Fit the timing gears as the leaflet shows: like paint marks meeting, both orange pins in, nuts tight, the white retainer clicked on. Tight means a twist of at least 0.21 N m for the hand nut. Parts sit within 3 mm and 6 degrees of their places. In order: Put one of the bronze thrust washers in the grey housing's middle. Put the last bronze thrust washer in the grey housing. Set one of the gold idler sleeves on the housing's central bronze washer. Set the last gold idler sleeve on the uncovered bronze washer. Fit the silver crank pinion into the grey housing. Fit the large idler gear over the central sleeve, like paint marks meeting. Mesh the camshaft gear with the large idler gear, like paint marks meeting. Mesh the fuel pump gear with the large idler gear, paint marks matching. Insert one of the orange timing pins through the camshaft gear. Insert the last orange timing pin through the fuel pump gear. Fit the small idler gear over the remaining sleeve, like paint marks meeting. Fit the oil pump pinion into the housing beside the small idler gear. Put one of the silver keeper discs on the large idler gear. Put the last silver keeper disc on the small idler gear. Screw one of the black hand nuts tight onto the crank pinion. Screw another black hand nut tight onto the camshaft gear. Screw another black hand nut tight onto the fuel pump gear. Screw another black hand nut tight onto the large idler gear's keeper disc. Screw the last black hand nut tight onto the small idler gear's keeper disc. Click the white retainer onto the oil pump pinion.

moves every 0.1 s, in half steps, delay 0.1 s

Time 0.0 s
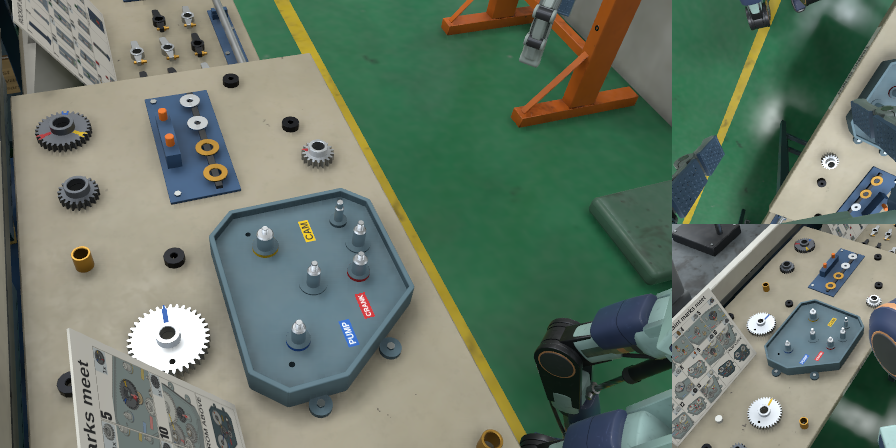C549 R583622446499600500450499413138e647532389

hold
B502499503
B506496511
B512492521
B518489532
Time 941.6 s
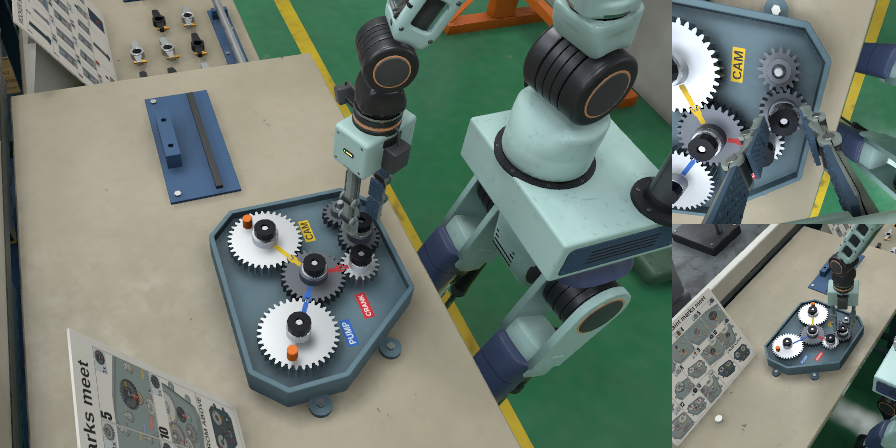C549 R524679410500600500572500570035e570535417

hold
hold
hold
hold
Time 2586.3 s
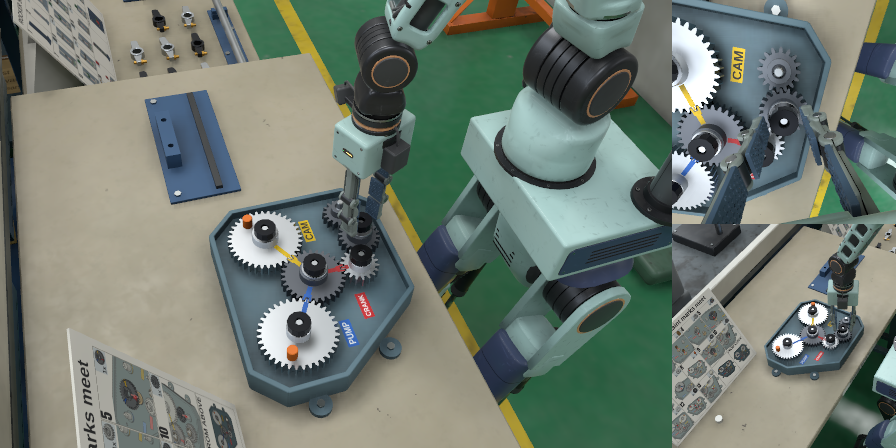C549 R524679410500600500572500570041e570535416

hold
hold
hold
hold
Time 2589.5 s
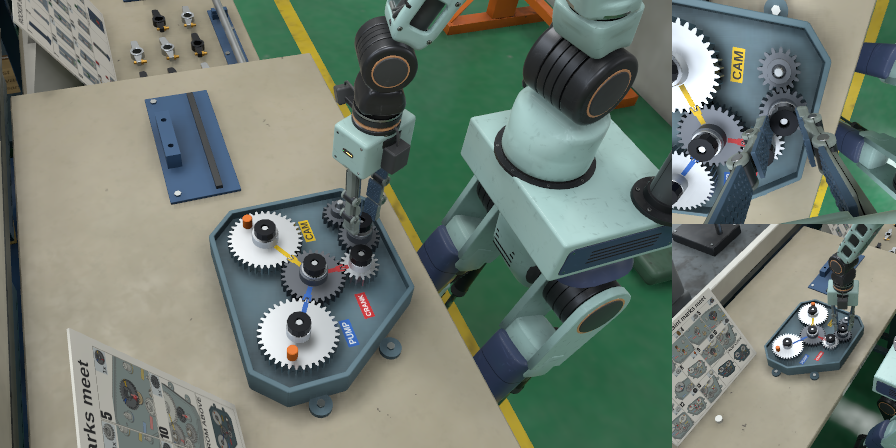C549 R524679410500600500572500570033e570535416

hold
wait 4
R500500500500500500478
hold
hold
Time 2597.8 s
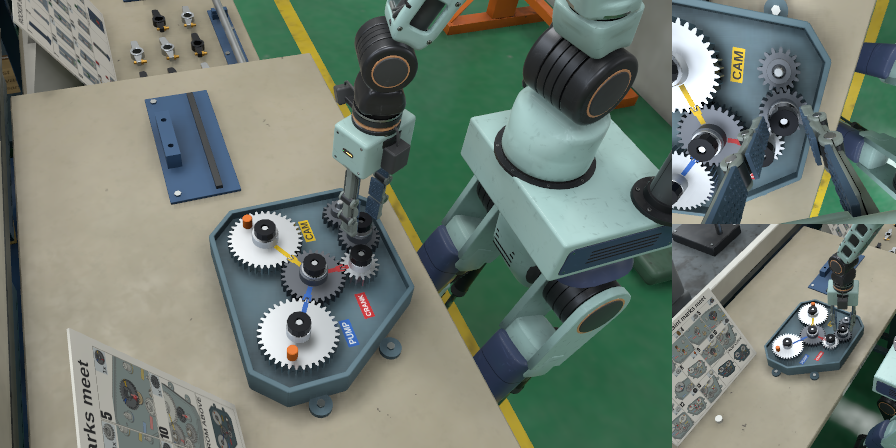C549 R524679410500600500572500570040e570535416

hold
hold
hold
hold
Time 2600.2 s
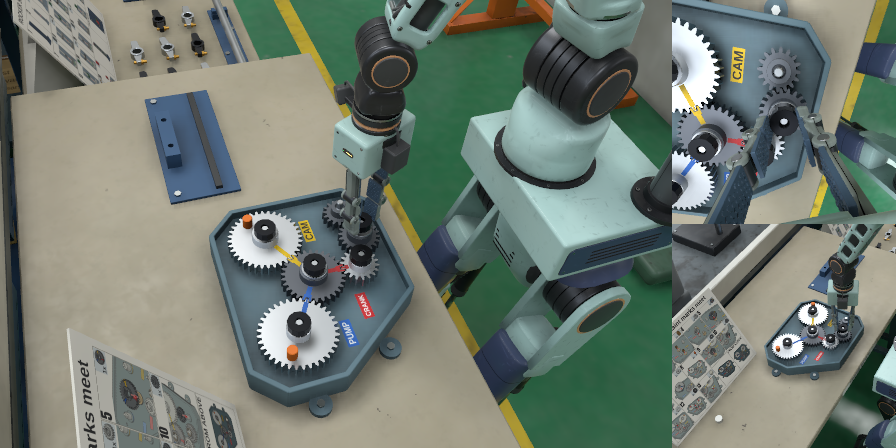C549 R524679410500600500572500570031e570535416

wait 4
R500500500500500500515
R500500500500500500509
hold
hold
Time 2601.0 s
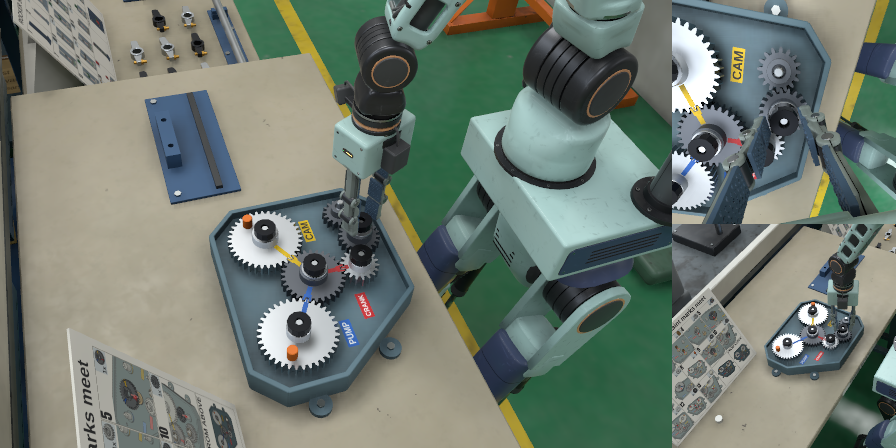C549 R524679410500600500572500570042e570535416

hold
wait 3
R500500500500500500478
hold
hold
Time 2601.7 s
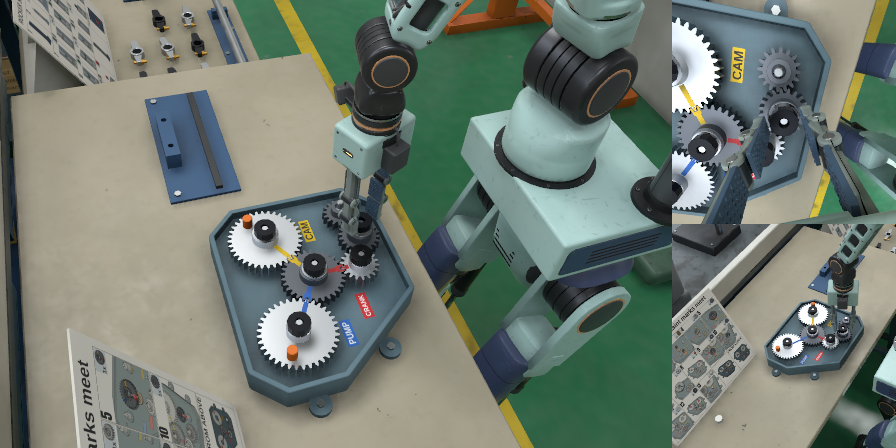C549 R524679410500600500572500570035e570535416

hold
hold
hold
hold
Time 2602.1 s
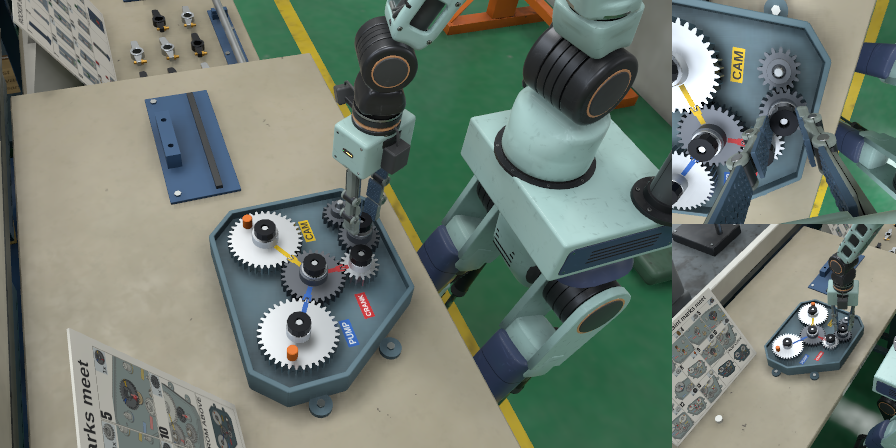C549 R524679410500600500572500570031e570535416

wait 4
R500500500500500500514
R500500500500500500509
hold
hold
hold
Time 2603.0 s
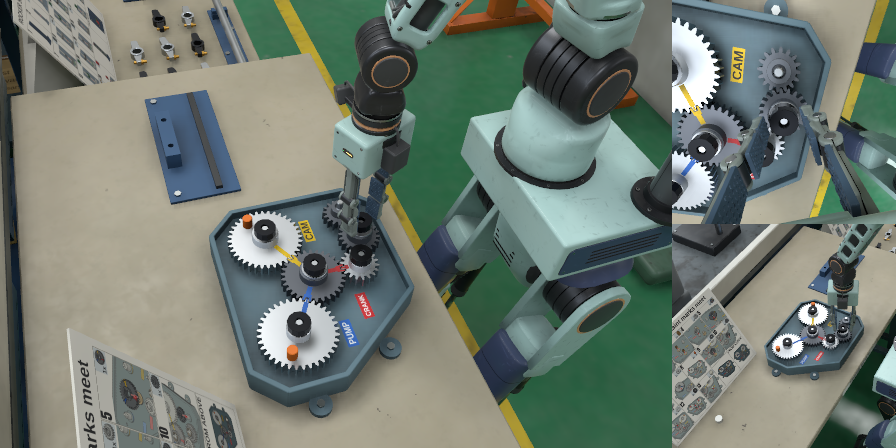C549 R524679410500600500572500570041e570535416

hold
hold
hold
R500500500500500500478
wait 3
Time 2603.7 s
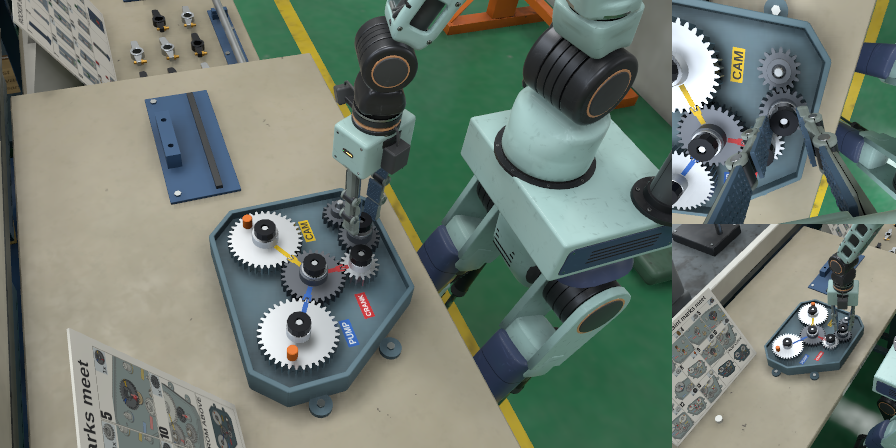C549 R524679410500600500572500570032e570535416

hold
hold
hold
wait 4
R500500500500500500515
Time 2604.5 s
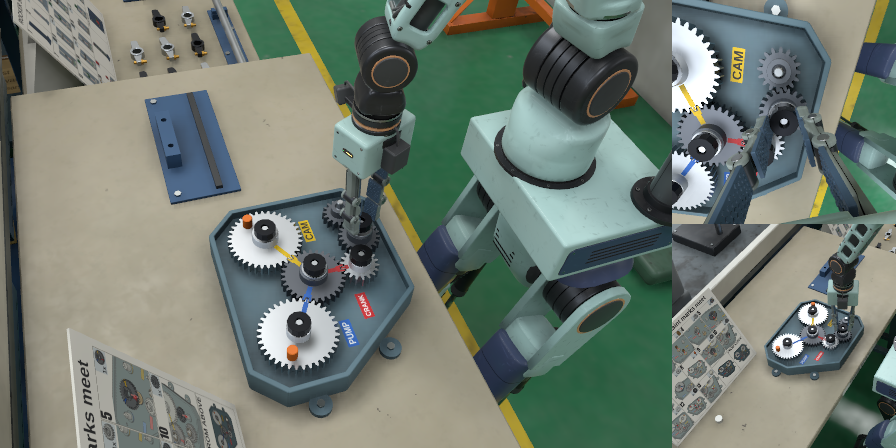C549 R524679410500600500572500570031e570535416

R500500500500500500509
hold
hold
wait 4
R500500500500500500478
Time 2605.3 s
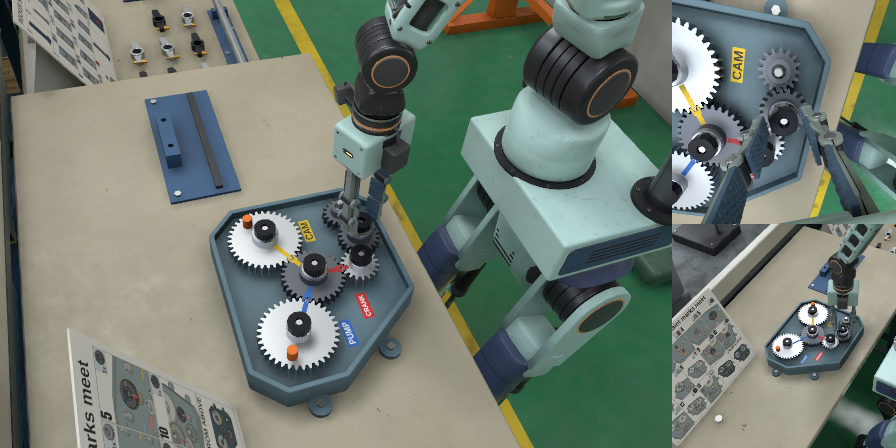C549 R524679410500600500572500570041e570535416

hold
hold
hold
hold
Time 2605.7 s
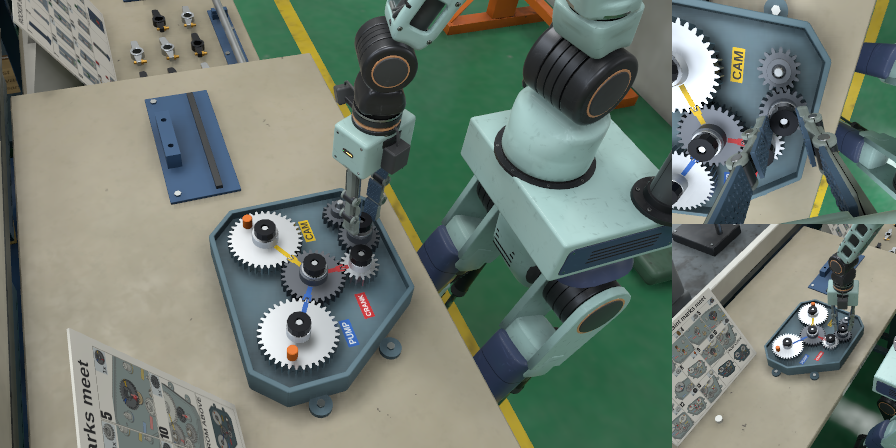C549 R524679410500600500572500570032e570535416

hold
hold
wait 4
R500500500500500500515
R500500500500500500509
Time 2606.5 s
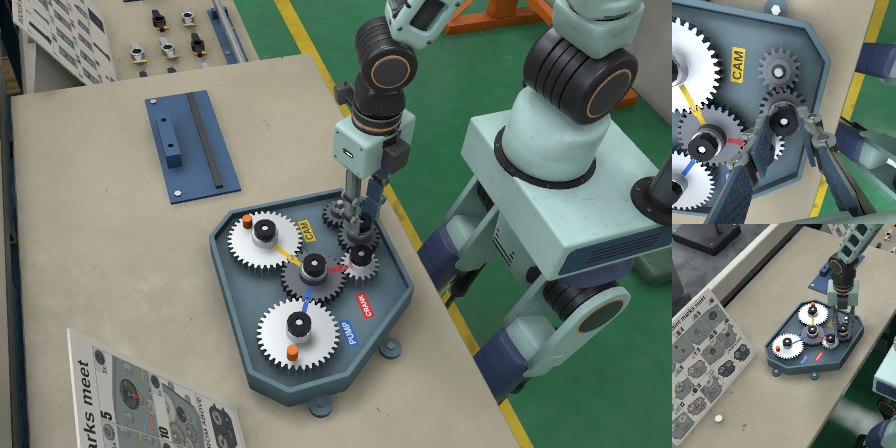C549 R524679410500600500572500570032e570535416

hold
hold
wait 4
R500500500500500500478
hold
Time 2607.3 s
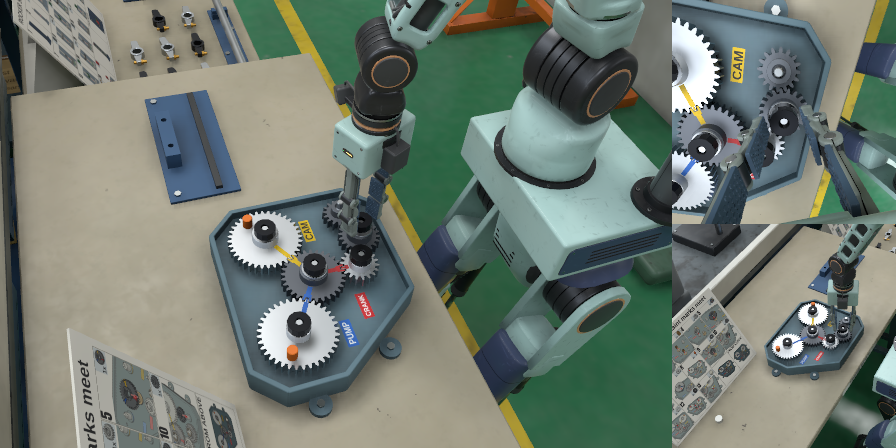C549 R524679410500600500572500570040e570535416

hold
hold
hold
hold
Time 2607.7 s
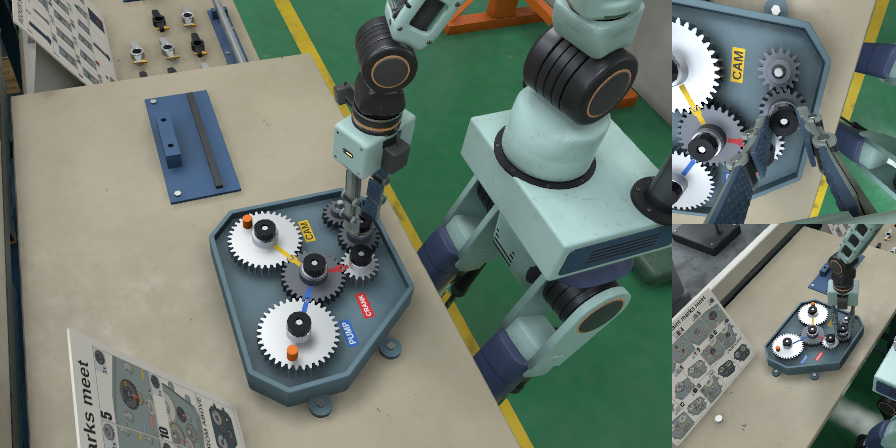C549 R524679410500600500572500570032e570535416

hold
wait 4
R500500500500500500514
R500500500500500500509
hold
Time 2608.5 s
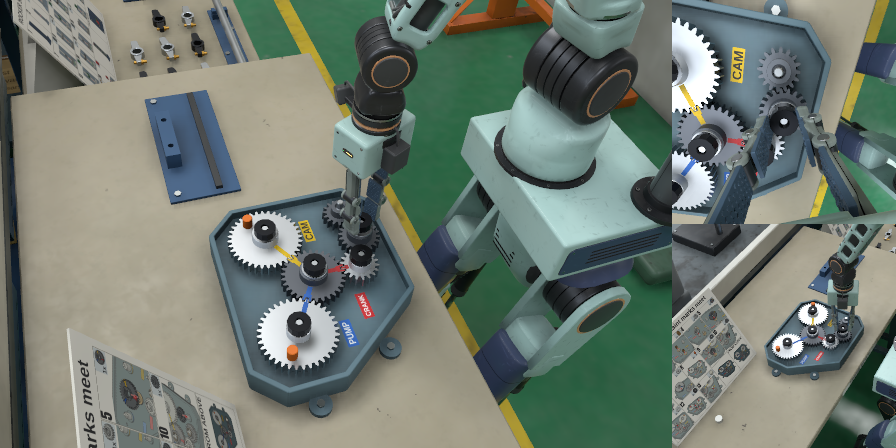C549 R524679410500600500572500570034e570535416

hold
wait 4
R500500500500500500478
hold
hold
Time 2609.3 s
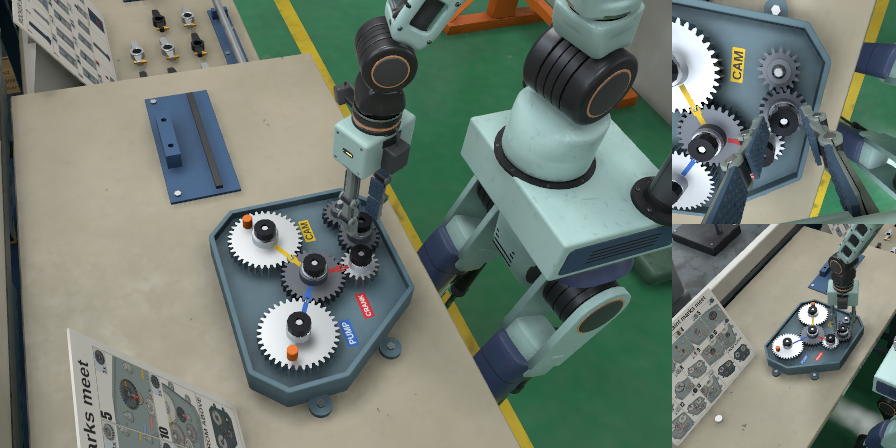C549 R524679410500600500572500570037e570535416

hold
hold
hold
hold
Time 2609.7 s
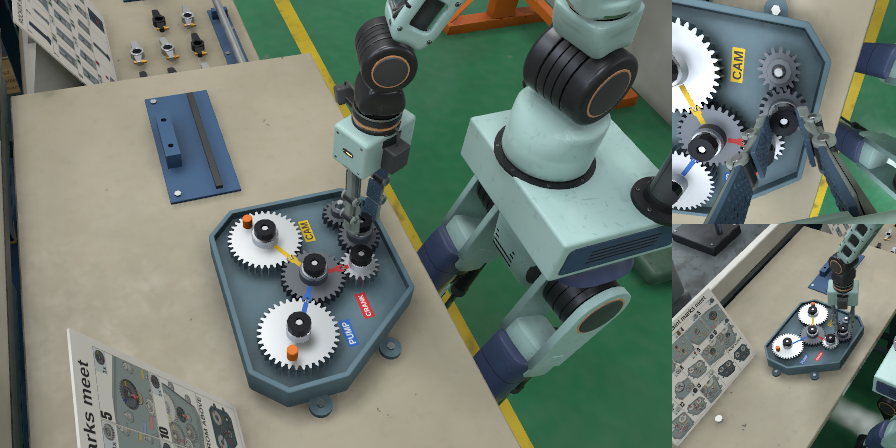C549 R524679410500600500572500570031e570535416

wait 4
R500500500500500500515
R500500500500500500509
hold
hold
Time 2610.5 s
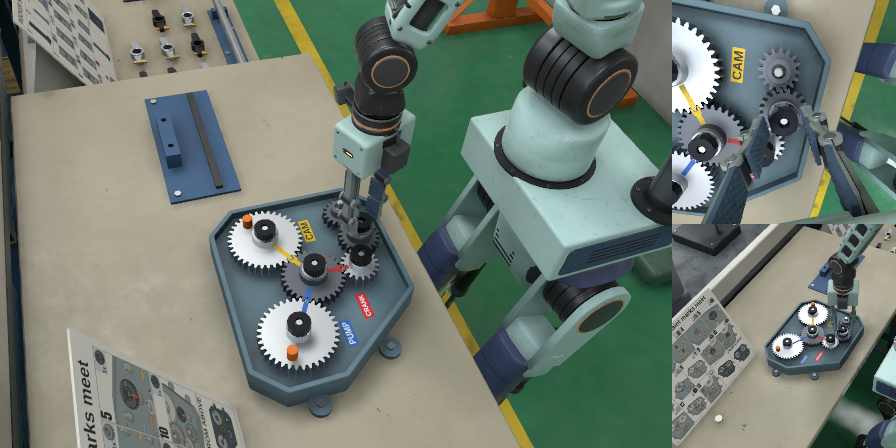C549 R524679410500600500572500570040e570535416

hold
hold
hold
hold
R500500500500500500478
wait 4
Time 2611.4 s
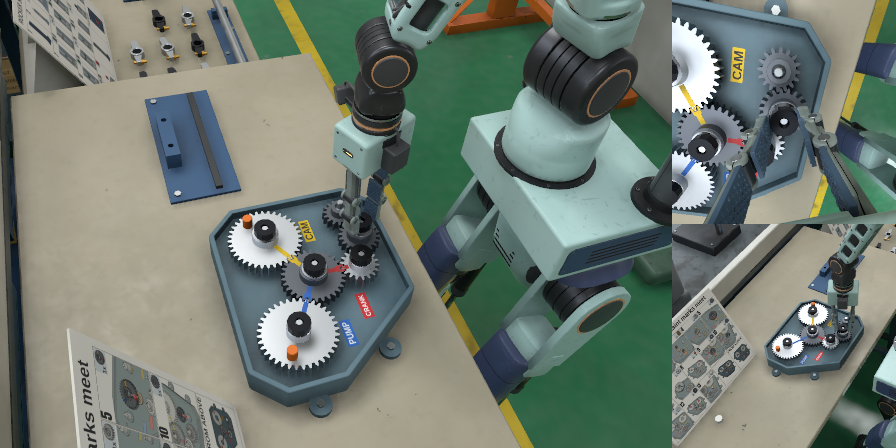C549 R524679410500600500572500570032e570535416

hold
hold
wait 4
R500500500500500500514
R500500500500500500509
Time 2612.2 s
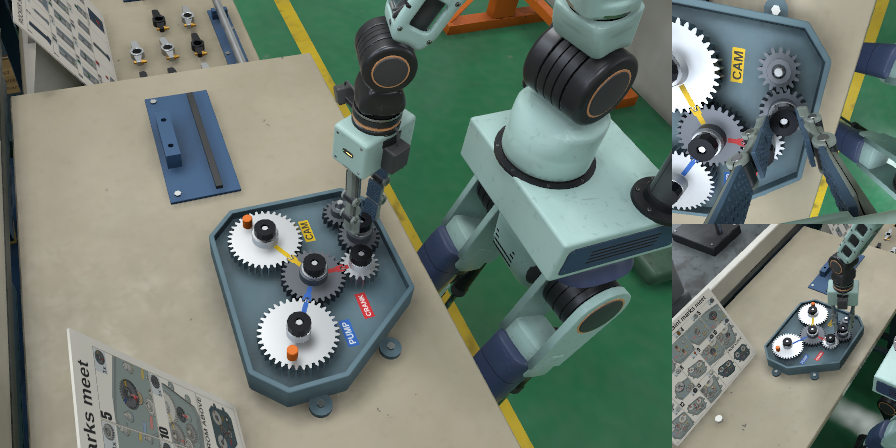C549 R524679410500600500572500570031e570535416

hold
hold
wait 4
R500500500500500500478
hold
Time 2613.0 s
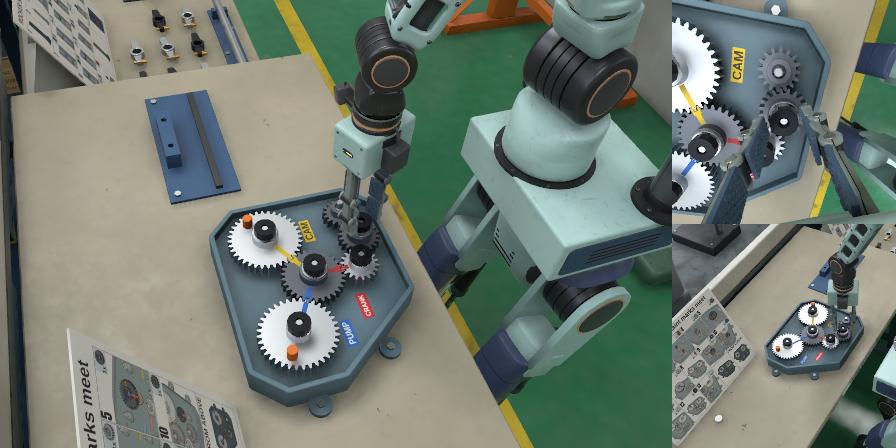C549 R524679410500600500572500570041e570535416

hold
hold
hold
hold
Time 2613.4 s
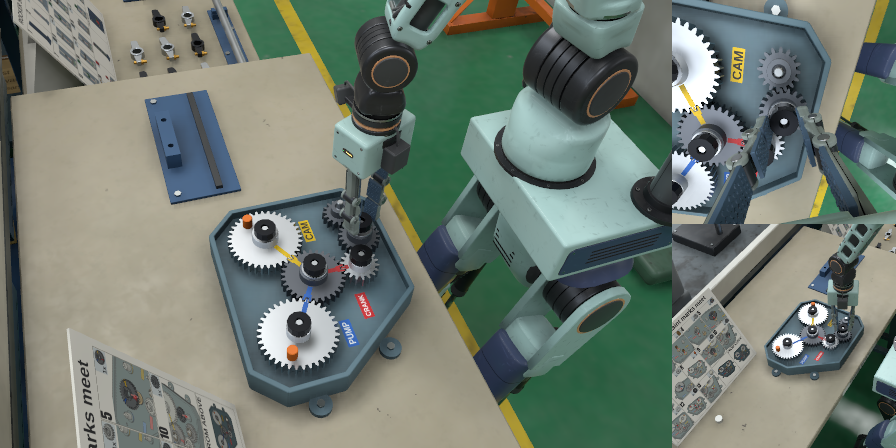C549 R524679410500600500572500570032e570535416

hold
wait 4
R500500500500500500515
R500500500500500500509
hold
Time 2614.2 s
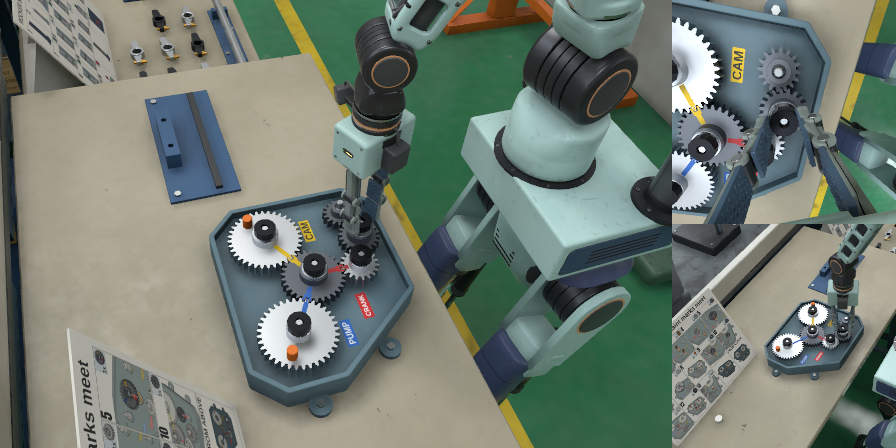C549 R524679410500600500572500570034e570535416

hold
hold
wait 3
R500500500500500500478
hold
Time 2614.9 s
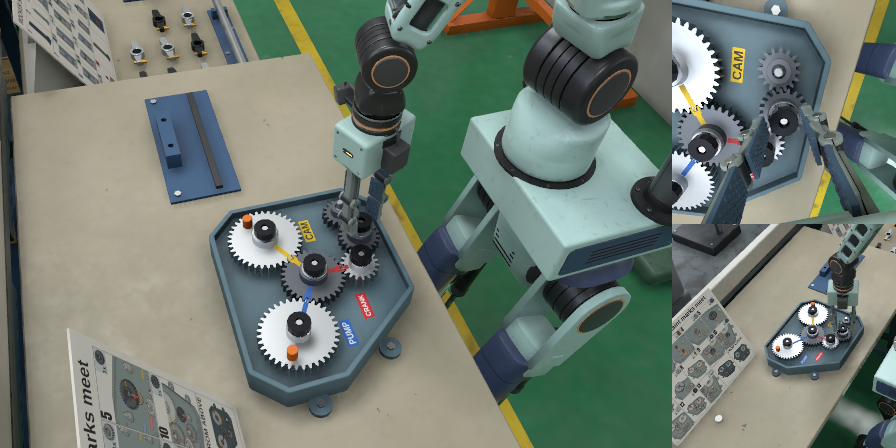C549 R524679410500600500572500570040e570535416

hold
hold
hold
hold
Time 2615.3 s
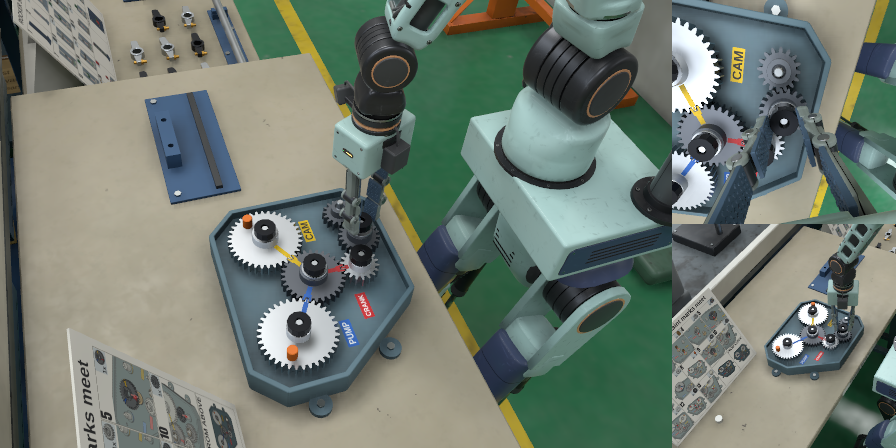C549 R524679410500600500572500570032e570535416

hold
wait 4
R500500500500500500515
R500500500500500500509
hold
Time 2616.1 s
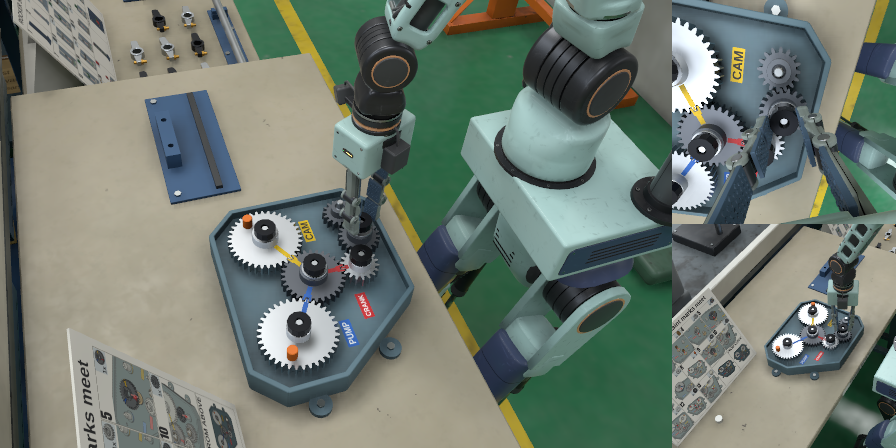C549 R524679410500600500572500570035e570535416

hold
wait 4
R500500500500500500478
hold
hold
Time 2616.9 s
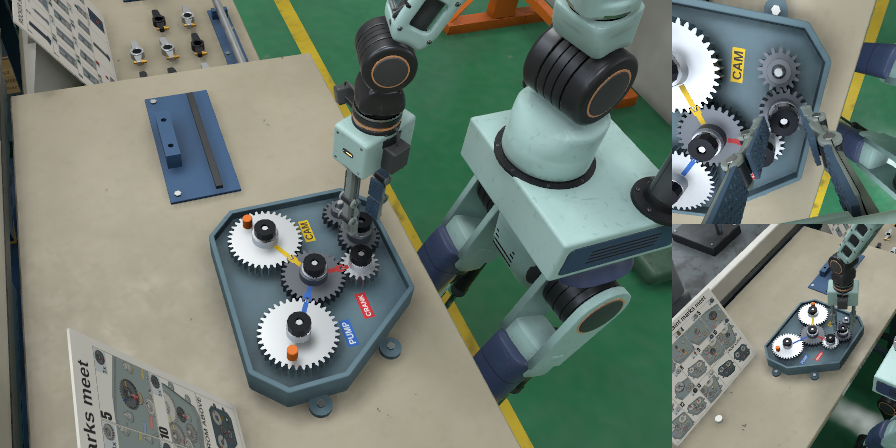C549 R524679410500600500572500570036e570535416

hold
hold
hold
hold
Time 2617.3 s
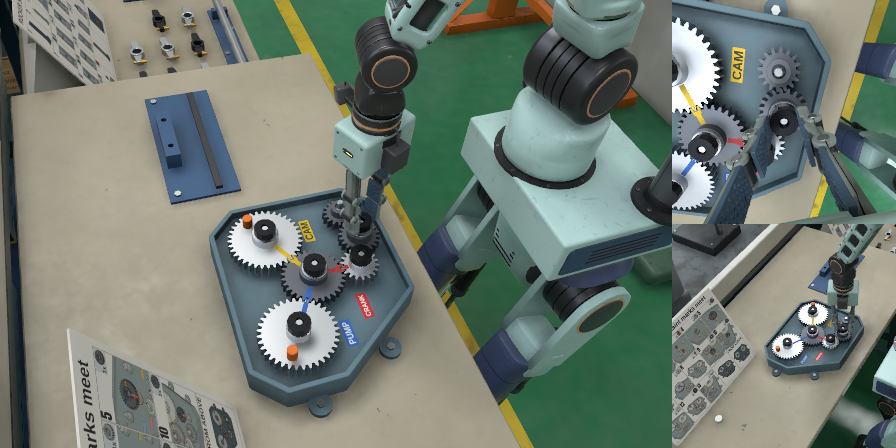C549 R524679410500600500572500570031e570535416

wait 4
R500500500500500500514
R500500500500500500509
hold
hold
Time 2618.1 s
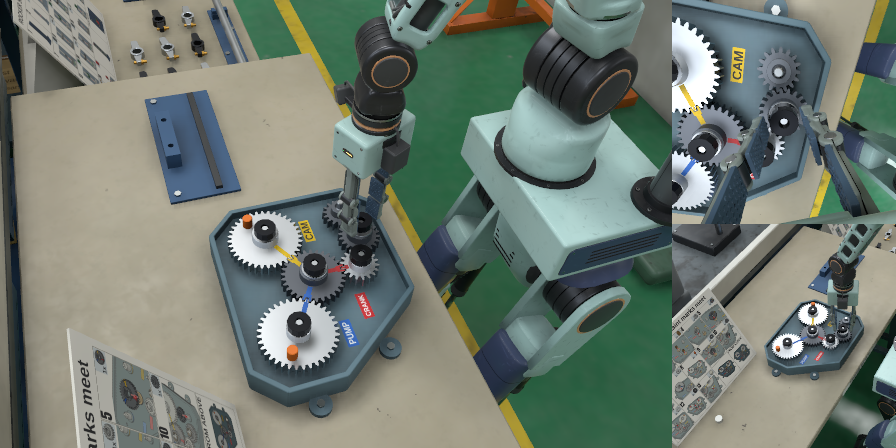C549 R524679410500600500572500570040e570535416

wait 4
R500500500500500500478
hold
hold
hold
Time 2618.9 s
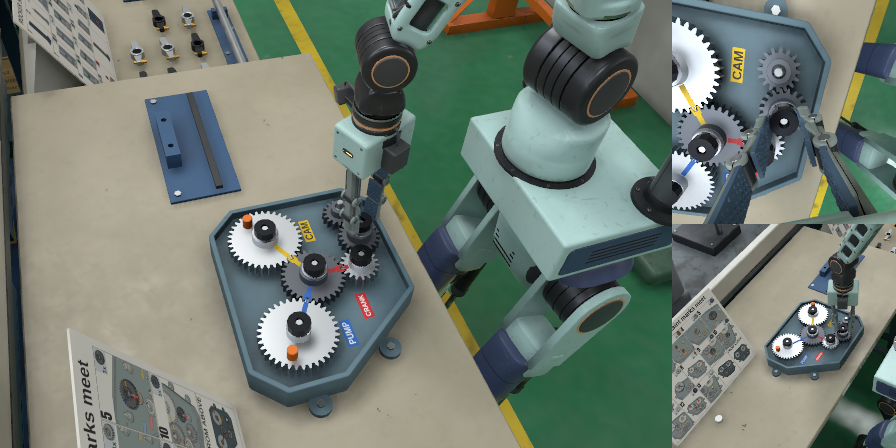C549 R524679410500600500572500570032e570535416

hold
hold
hold
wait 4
R500500500500500500514
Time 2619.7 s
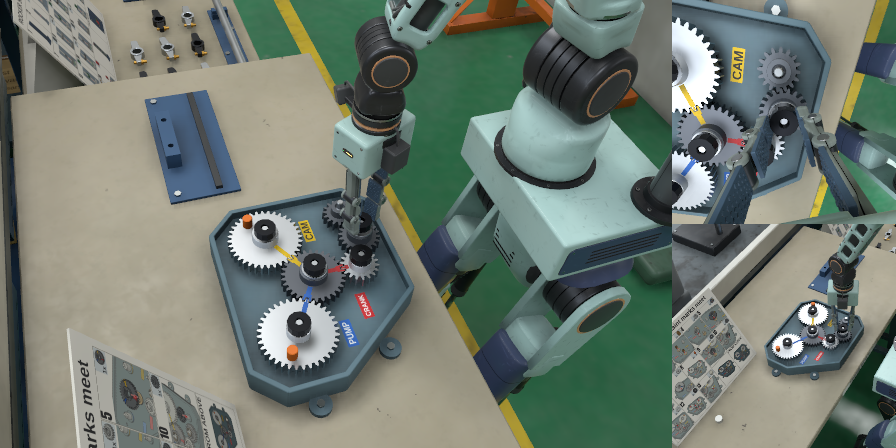C549 R524679410500600500572500570031e570535416

R500500500500500500509
hold
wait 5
R500500500500500500478
hold
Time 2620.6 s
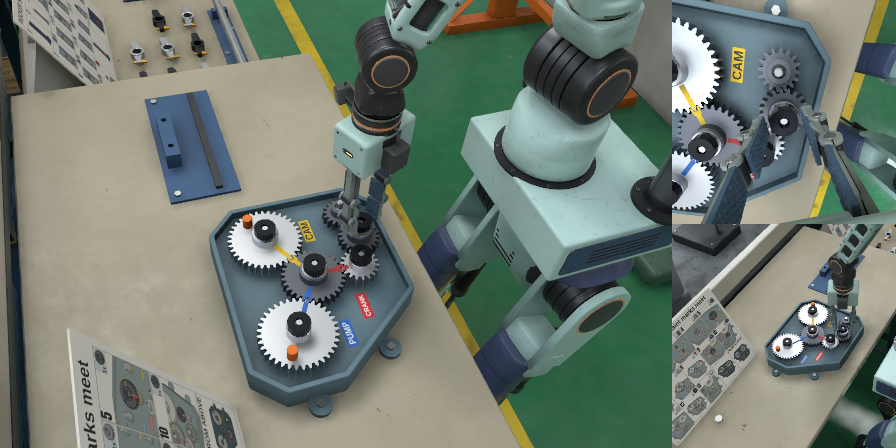C549 R524679410500600500572500570041e570535416

hold
hold
hold
hold
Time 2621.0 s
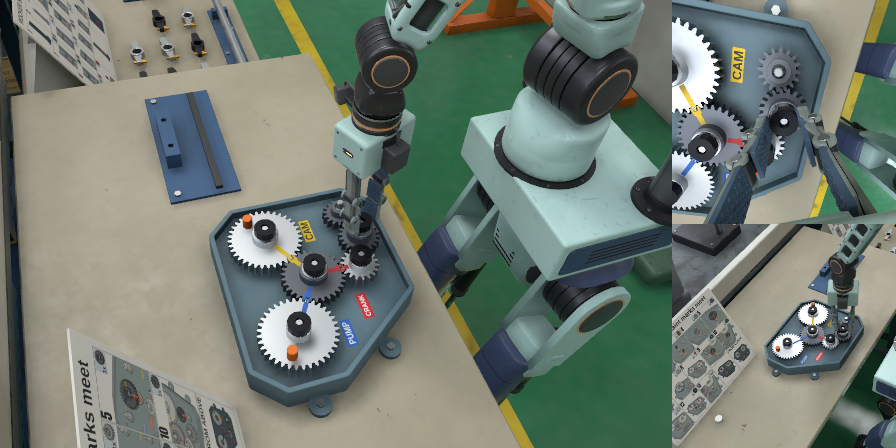C549 R524679410500600500572500570032e570535416

hold
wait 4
R500500500500500500515
R500500500500500500509
hold
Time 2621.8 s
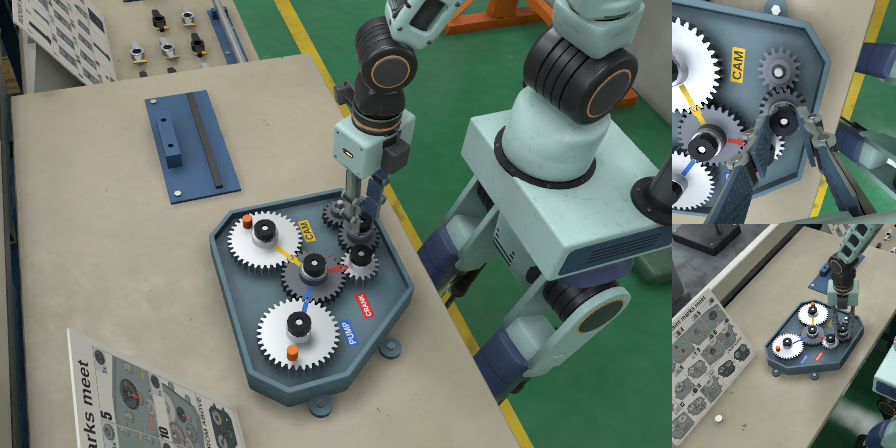C549 R524679410500600500572500570033e570535416

hold
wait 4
R500500500500500500478
hold
hold
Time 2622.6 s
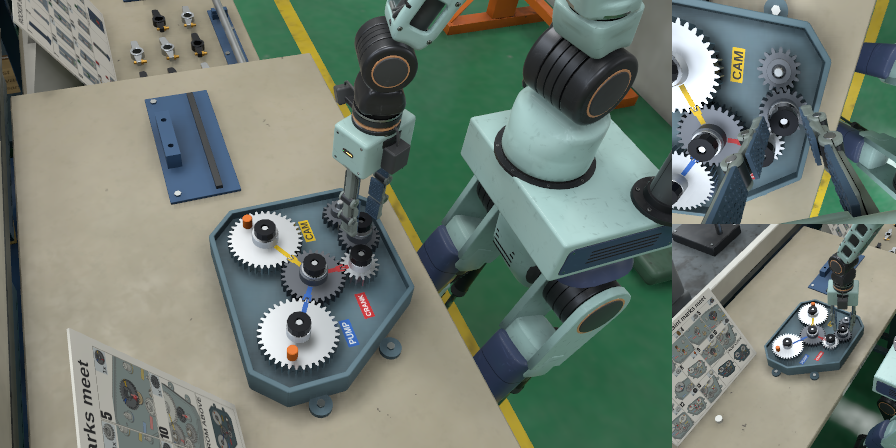C549 R524679410500600500572500570037e570535416

hold
hold
hold
hold
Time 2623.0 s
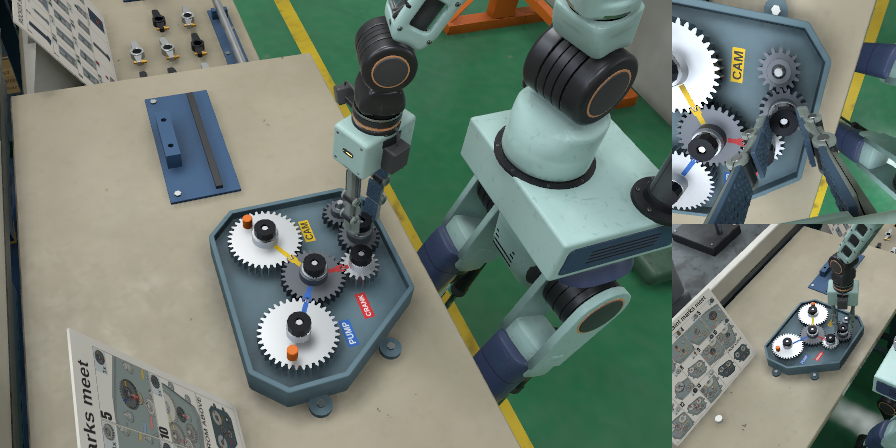C549 R524679410500600500572500570031e570535416

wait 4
R500500500500500500514
R500500500500500500509
hold
hold
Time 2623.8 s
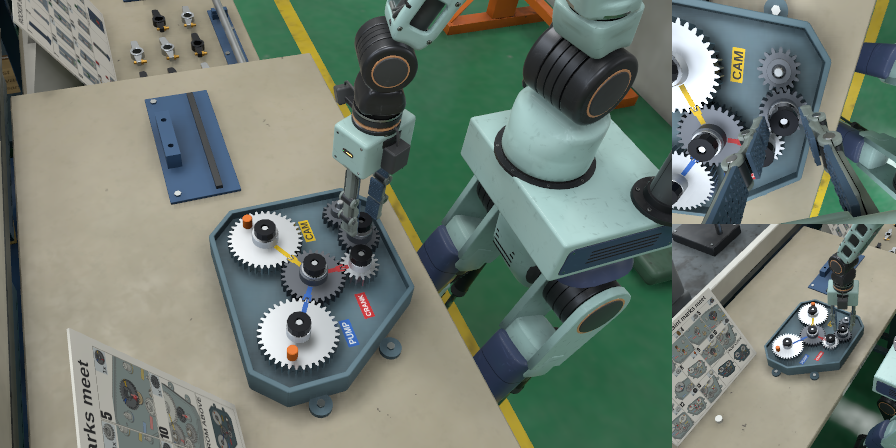C549 R524679410500600500572500570041e570535416

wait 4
R500500500500500500478
hold
hold
hold
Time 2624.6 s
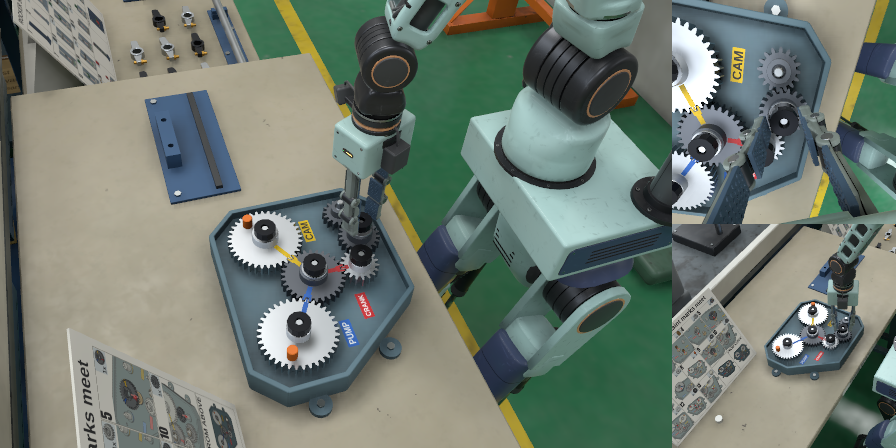C549 R524679410500600500572500570033e570535416

hold
hold
hold
hold
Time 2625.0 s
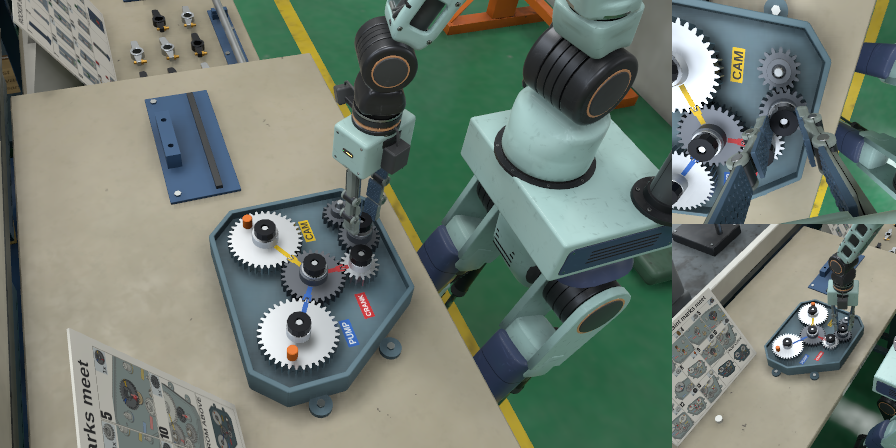C549 R524679410500600500572500570031e570535416

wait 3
R500500500500500500515
R500500500500500500509
hold
hold
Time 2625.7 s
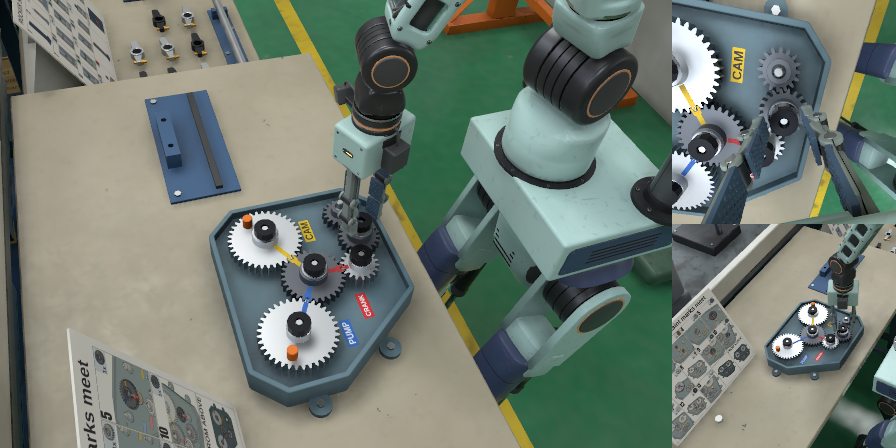C549 R524679410500600500572500570040e570535416

hold
hold
hold
hold
R500500500500500500478
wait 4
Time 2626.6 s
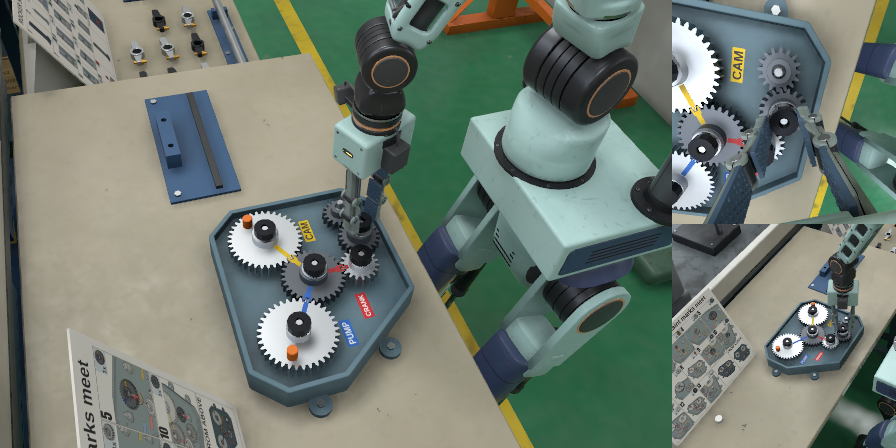C549 R524679410500600500572500570032e570535416

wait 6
R500500500500500500514
R500500500500500500509
hold
hold
hold
